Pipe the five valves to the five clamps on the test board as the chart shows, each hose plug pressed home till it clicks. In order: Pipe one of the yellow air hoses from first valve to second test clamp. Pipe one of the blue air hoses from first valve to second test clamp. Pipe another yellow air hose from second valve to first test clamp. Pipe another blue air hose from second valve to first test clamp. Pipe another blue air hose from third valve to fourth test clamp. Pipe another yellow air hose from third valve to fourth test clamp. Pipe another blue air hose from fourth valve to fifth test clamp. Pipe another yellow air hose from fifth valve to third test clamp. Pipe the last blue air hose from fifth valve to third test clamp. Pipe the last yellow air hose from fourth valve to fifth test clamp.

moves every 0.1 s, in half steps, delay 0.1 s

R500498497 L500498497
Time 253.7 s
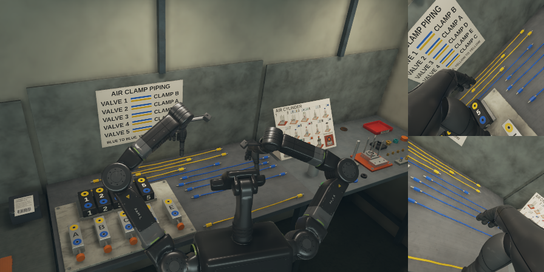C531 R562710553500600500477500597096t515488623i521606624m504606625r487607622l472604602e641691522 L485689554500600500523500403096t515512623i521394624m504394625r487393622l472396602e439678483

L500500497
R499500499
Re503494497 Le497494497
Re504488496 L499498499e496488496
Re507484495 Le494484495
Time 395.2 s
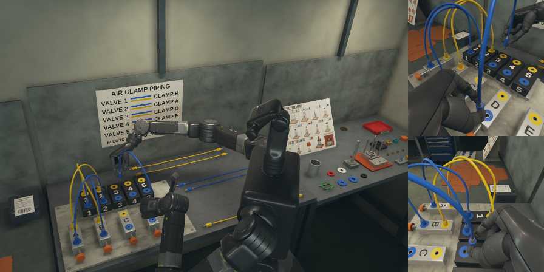C531 R422732556511580441402500482002t514535624i516559626m507546563r489544556l478542551e518694596 L463738514505581558600501491003t516466624i517442626m507455562r490457556l478458550e488739414

R494558462 L489558533495498503500t502480492i502520492
R497544479 L497546516t502477491i503523491e510510507
R502534491501500501500 L502534504t502478492i504521492
R503516497 L503518497500500500500t500485495i503515495r500499499
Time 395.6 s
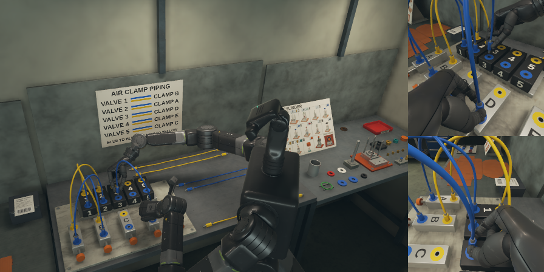C531 R420744549511581443402501482002t514535624i516559626m507546563r489544556l478542551e516700592 L460750521503584555600502492002t517465624i516442626m507455562r490457556l478458550e490742419

Li501515494
L500500497
R501498499
hold
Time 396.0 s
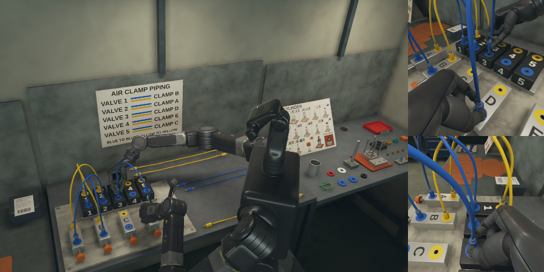C531 R420746549511582443402501482002t514535624i516559626m507545563r489544556l478542551e516702591 L461752521503584555600501492002t517465624i516442626m507455562r490456555l478458550e491742419

hold
hold
hold
hold
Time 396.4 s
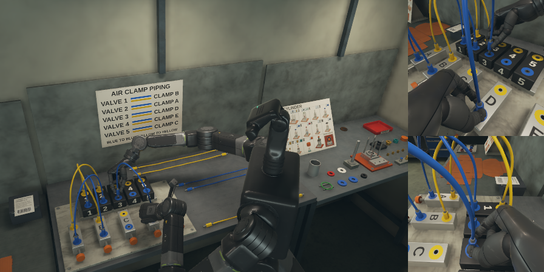C531 R420746549511582443402501482002t514535624i516559626m507546563r489544556l478542551e516702591 L461752521503584555600501492002t517465624i516442626m507455562r490456555l478458550e491742419

hold
Lt499486495
hold
R501498499 L500498497
R501500499 L498500496
R501502499 L498502496
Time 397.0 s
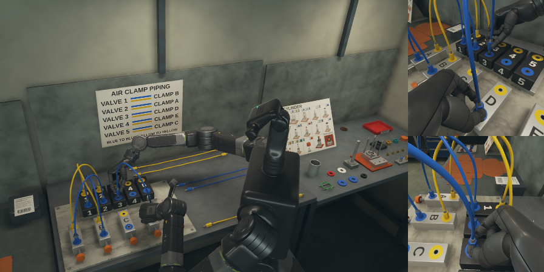C531 R420746549511582443402501482002t514535624i516559626m507545563r489544556l478542551e516702591 L460752521503584555600501492002t516465624i516442626m507455562r490456555l478458550e491742418

R501506499 L500506497
R501506496503500500500 L503508500499500504500
R503504494507500501500 L506506500496500513500
R503500494507500504500 L508502500496500513500
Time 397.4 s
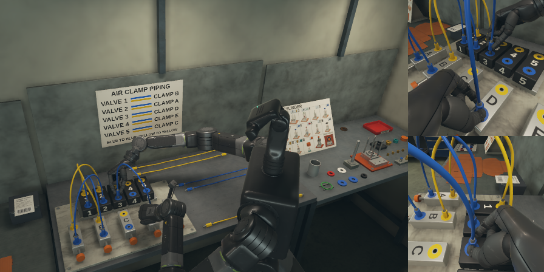C531 R420748549511582444402501482002t514535624i516559626m507546563r489544556l478542551e516702591 L460753520502584555600502492002t516465624i516442626m507455562r490456555l478458550e491743418

hold
Lt498485495
hold
hold
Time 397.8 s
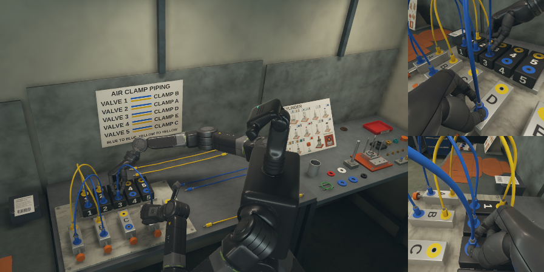C531 R420748549510584446402500482002t514535624i516559626m507546563r489544556l478542551e516702592 L461753520498585553599508492002t516465624i516442626m507455562r490456555l478458550e492743418

Li503516494
Lt499483494i503518493
Lt499485495i503515495
R501502499e497494500 L500502500
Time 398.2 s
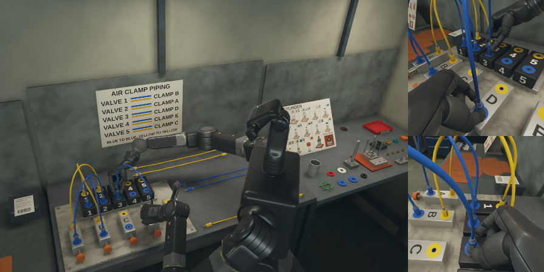C531 R420748549510584446402500482002t514535624i516559626m507545563r489544556l478542551e516702591 L461753520498585553599508492002t516466624i516442626m507455562r490456555l478458550e492743418

R503508500 L500506500497500497500
R503512500 L499510499496500496500t498484494i502517493
R503514500t502520492i503480492 L499512499t499480492i502520491r500501500
R503514497t502524490i504477490 L499514499t500477491i504523490
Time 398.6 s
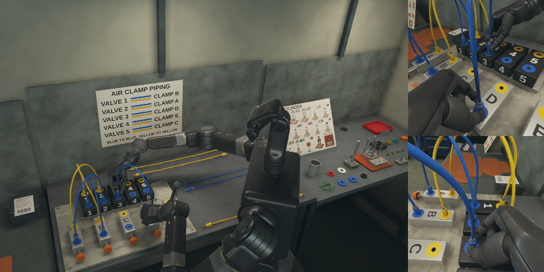C531 R420749549509584446402500482002t515535624i516559626m507546563r489544556l478542551e516701592 L461754521499585552599507492002t516465624i517442626m507455562r490456555l478458550e492743419

R504514498t502526488i505474488 L500514500t501474489i505526488
R504512498t503529487i506471486 L501514499499500499500t501471487i506529486
R503512500t503531485i506468484 L503516497t501469485i506532483
R503514500t503532484i506466482 L501522499
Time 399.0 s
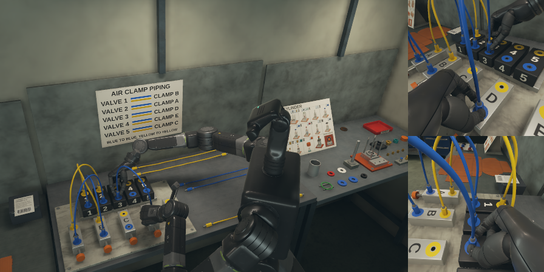C531 R420750549509584446402499482001t515537624i516559626m507546563r489544556l478542551e516702591 L460755521499585552599506492001t516465623i516443626m507455562r490457555l478458550e492743419

R503518500 L501528499i506532483
R504522501i506466482 L501530499
R504530501 L500530497t503471486i506533482
R504532501
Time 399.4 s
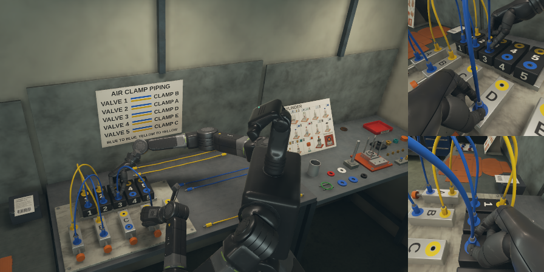C531 R420750549509584446402499482000t515537624i517559626m507546563r489544556l478542551e516703591 L461757521499585553599507492001t516464623i517442626m507455562r490457555l478458550e493744418

R504532501t503531485i506465481
hold
hold
hold
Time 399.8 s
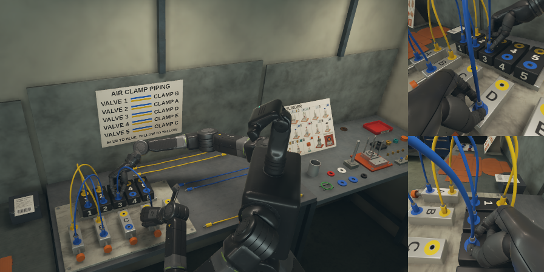C531 R420752549508583446402498482000t516537624i516559626m507546563r489544556l478542551e516704591 L461757520499585553599507491001t517464623i516442626m507455562r490457555l478458550e493744418

hold
hold
R503516500t503527488i505470485 L501516499t501475489i505529486
R503510500t501512496i502487495 L501510499t501489497i502513496
R503504500t500499500i500501500 L501504499t500501500i499500500
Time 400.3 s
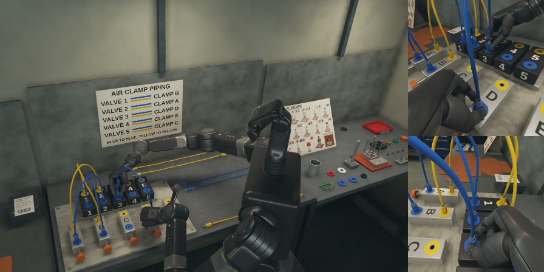C531 R420752549508584446402498482000t516537624i516559626m507546563r489544556l478542551e516704591 L461757520499585553599507491001t517464623i516442626m507455562r490457555l478458550e493744418

R504500498501500499500t500499500 L503500500t500501500i500499500
R503498497t500498500i500501500 L503500500t500501500i500499500
R501496501t500498500i500501500 L501498496t500502500i500498500
R500490518t500496500i500504500 L500488479500500494500t500504500i499496499m500500501r500500501e492488482
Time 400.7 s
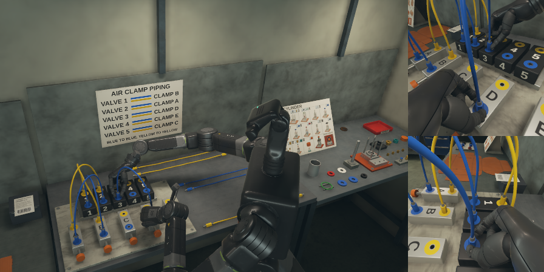C531 R420752549509584446402499482004t516535624i517561626m507546563r489544556l478542551e516703591 L461757520499586552599506492004t517467624i516440626m507455562r490457555l478458550e493744419

R499478540t499493500i498507499m500501503r500500503l500499501 L501474460498500490500t499507500i499492499m500500502r500501502l500501501e488482468
R507448552t499494500i498505499m500498507r500498506l501498505 L508446449500500492500t498505500i499494499m500501505r500502506l500501504e483478466
R517418553i499502499m500500506r500497507l500499504 L521420446i499497500m499502508r500501504l501502507e480476471
R523402550i500499500m499498507r500499504l501499506 L528404450t499500501m499501504r500501506l501502506e473470482
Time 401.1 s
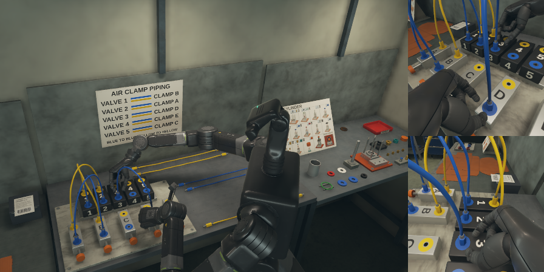C531 R421747556509584446402500482013t515528624i515567626m507545566r490543559l478540552e517701593 L461752514504586551600501492014t516473624i515433625m507455564r490458558l478459552e491741414

R524398543r500500502 L529398456i500501500m500502504r500501505l500501502
R517396532m500499504r500500502l501499504 L521394468m500501504r500501505l500500502
R509392516m500500502l500500502e502448510 L512390481r500500502
R503396505501500499500e496446502 L504386493r500500501e443438543
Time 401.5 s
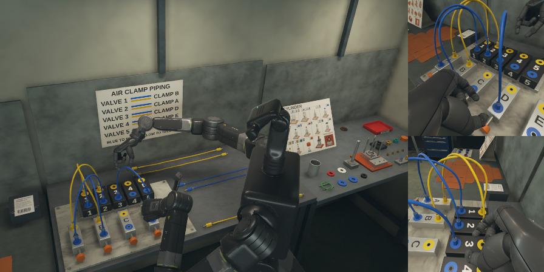C531 R425726566509584446402499483013t515527624i515567626m506543573r490541564l479539558e522692599 L466731505504586551600501492013t515473625i515433625m506458571r490460565l478460557e485735412

R503406500504500498500r500499501e494450497 L498386496499502499500l500500501e432408531
R504416498513502501500e497452497 L484396491492504500500m500499501e431378505
R507430498524504503500r500499501e501450501 L468412485483508504500e442366481
R507448498529504504500 L451438480475512504500m500499501l501501501e461376465
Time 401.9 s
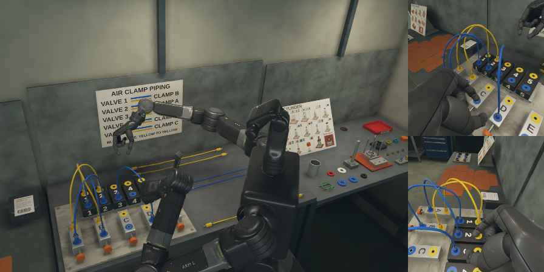C531 R425707567509586450401500483013t515527624i515567626m506543574r490540565l478539559e521681600 L465709504504587549600500490012t515473625i515433625m506458573r490460566l478460559e472716418

R507466498530506505500 L441462476472514504500e479394460
R506478500530506505500 L432474474469514505500e490414469
R506482500531506504500 L426476472466516508500e493432483
R506480500531506504500 L428478473466516508500
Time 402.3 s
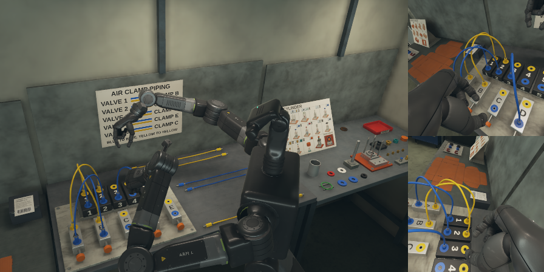C531 R426699568504595469401500487013t515527624i515567626m506543574r490540566l478539559e523672600 L453700499505595530598501481013t515473625i515433625m506457574r490460566l479461560e466693411

R507478498534506504500 L429480471465516509500
R508476500537506504500 L429478471467516510500
R507480498537506504500 L430478473467516513500
R507480498537506504500 L430480473467516513500
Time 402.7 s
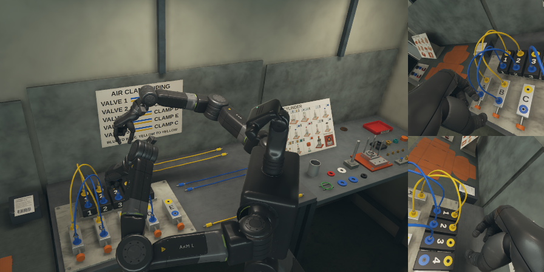C531 R427696569501600492400501492013t515527624i515567626m506543574r490540566l478539559e523666599 L437696492501600505595500469013t515473625i515433625m506457574r490460566l479461560e465684412

R507480498538506502500 L430480473465516515500
R506480500537506501500 L430480473468516515500
R506480500536506502500 L433480473468516515500
R506482500530506503500 L448486477475514513500
